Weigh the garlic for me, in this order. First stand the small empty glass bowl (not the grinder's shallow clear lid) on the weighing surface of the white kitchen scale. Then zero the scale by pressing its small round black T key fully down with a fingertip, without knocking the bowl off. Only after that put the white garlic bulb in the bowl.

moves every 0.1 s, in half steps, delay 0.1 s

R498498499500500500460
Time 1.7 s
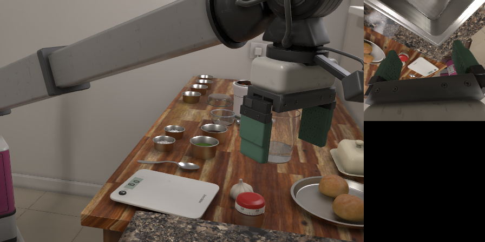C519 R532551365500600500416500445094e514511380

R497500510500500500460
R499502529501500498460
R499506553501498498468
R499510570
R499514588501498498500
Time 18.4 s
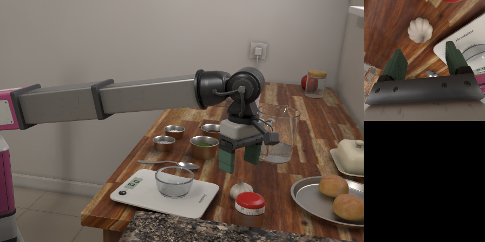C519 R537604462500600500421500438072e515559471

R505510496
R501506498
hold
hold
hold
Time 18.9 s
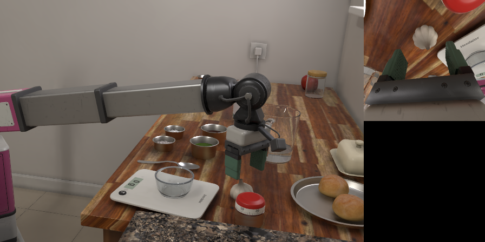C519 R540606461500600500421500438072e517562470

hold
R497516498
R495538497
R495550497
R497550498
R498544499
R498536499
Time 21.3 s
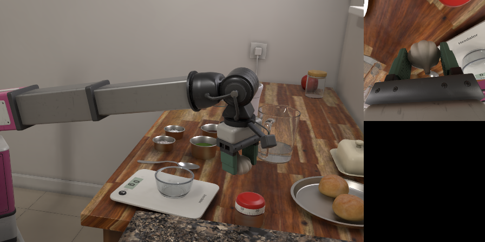C519 R535601461511599508422513439054e507557466

R394482486513500485500
R394490486513500485500
R402494489510500485500
R415498491509500487500
R435508495506500492500
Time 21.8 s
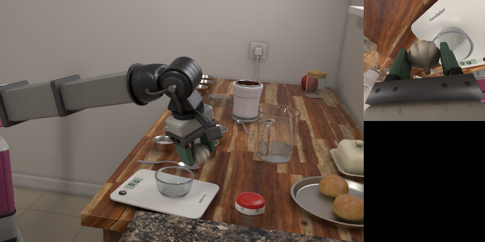C519 R509595458525595519425531441054e476555460

R454516496505500496500
R474520499
R489518502
R498512503
R500506500
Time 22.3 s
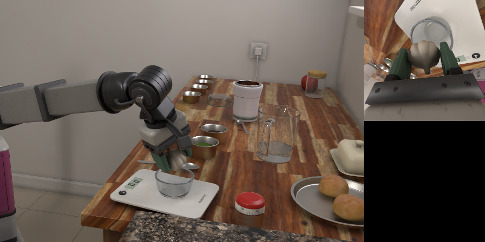C519 R499600457528593523426536443054e464560459

R500502500
hold
hold
hold
R504512501
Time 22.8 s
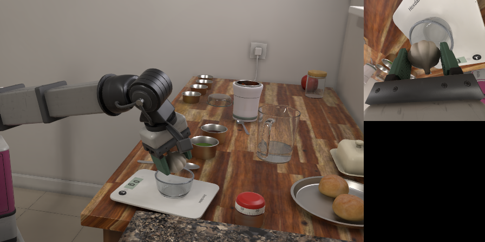C519 R499601458528593523426536443054e464561459

R507526505
R510534507
R508530506498500499500
R507524505
R505516503
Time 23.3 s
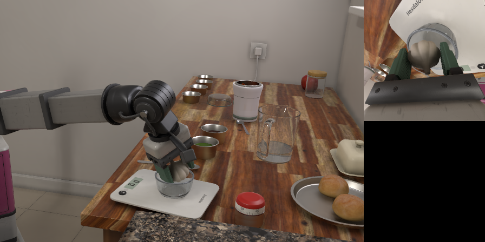C519 R501608459528593522427536442054e466567461

R503508500
hold
R498498499
hold
R498498499500500500510
R498498499500500500505
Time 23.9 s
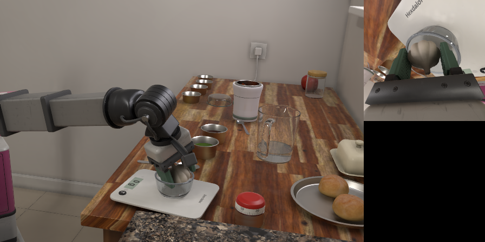C519 R502610460528593522427536442054e466569461

hold
hold
R500496497
R496484495
R490472493
